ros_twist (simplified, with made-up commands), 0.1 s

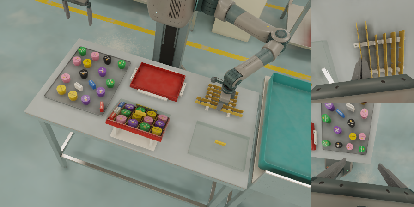R 415 -436 234, 0 0 -100, 0 -100 0, 128. L 540 462 26, 0 0 -100, -100 -2 0, 2. Base. Camera 1521 318 1277, -57 -13 -81, -33 94 8

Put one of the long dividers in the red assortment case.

right_twist: {linear: {x: 0.000, y: 0.000, z: 0.000}, angular: {x: 0.00, y: 0.00, z: 0.00}}
right_gripper: {position: 0.128}
left_twist: {linear: {x: -0.003, y: -0.012, z: 0.123}, angular: {x: 0.00, y: 0.00, z: 0.00}}
left_gripper: {position: 0.000}
cmd_vel: {linear: {x: 0.000, y: 0.000}, angular: {z: 0.00}}
